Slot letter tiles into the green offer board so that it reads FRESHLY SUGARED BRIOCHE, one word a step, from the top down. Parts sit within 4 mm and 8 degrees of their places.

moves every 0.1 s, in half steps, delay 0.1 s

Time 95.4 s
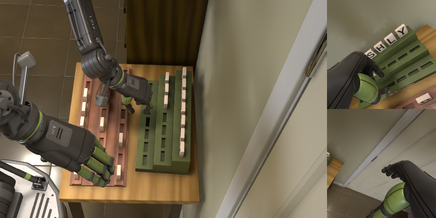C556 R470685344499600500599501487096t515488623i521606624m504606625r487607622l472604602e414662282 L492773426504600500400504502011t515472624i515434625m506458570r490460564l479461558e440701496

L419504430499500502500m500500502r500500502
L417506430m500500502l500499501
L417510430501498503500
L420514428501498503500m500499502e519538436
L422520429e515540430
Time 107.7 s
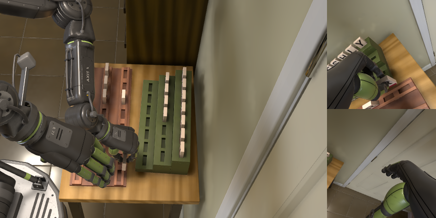C556 R470685344499600500599501487096t515488623i521606624m504606625r487607622l472604602e414662282 L492781399501600501400501501000t515464624i516443625m507456571r490460563l479460556e450707473

L568470575499500497500m500500497r500500497l501499498e495468548
L570480576499500497500m500500497r500500497l500500498e493474541
L568486575m500500497r500499497l500500498
L559498565501500498500
L549508554m500500497l500499498
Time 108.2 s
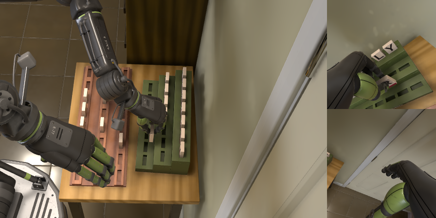C556 R470685344499600500599501487096t515488623i521606624m504606625r487607622l472604602e414662282 L511776419503600500400503501000t515463624i516443625m507456567r491460558l479460553e448701484

L531516535499500497500m500500497r499499499
L517520521
L505512509m500499498r499499499l500499499
L499502502
hold
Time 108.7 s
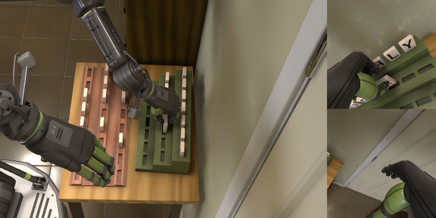C556 R470685344499600500599501487096t515488623i521606624m504606625r487607622l472604602e414662282 L517780426504600500400504501000t515463624i516443625m507455563r490458556l478458551e447702484

Lr500499499
hold
hold
L496498498
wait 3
L496500498501502498500
L494502498500506496500
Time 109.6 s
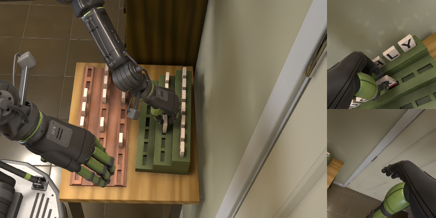C556 R470685344499600500599501487096t515488623i521606624m504606625r487607622l472604602e414662282 L517780426504600500400504501000t515463624i516443625m507455563r490457556l478458551e447703484

L494504499500506496500
L497506501
L498508499
L498510499
L499510502
